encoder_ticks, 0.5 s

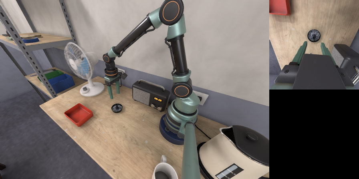R joints -9 16 112 52 10, 383 63 138, 1 0 -100, -1 -100 0, 50. Camera 27 387 521, 44 -67 -60, -84 -54 0
1942,2228,3321,2638,2162,50

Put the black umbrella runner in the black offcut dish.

done
